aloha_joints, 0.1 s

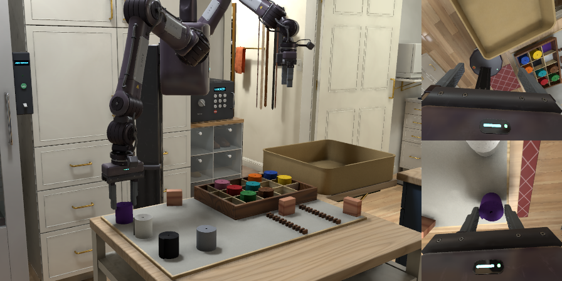R joints 47 128 -141 97 -3 17 -63, -117 -590 66, -1 0 -100, -83 -55 0, 51. L joints 151 -8 -134 96 -27 55 -159, 440 -56 373, 0 0 -100, 0 -100 0, 110. Torso joints 885. Base. Camera 108 -1868 523, 2 98 -21, 100 -2 1
[2.633, -0.135, -2.347, 1.679, -0.474, 0.954, -2.770, 1.00, 0.817, 2.228, -2.455, 1.697, -0.049, 0.304, -1.092, 0.46, 0.885, 0.000, 0.000, 0.000]

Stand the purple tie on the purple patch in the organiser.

[2.633, -0.135, -2.348, 1.679, -0.474, 0.953, -2.771, 1.00, 0.814, 2.228, -2.451, 1.699, -0.051, 0.304, -1.090, 0.39, 0.885, 0.000, 0.000, 0.000]
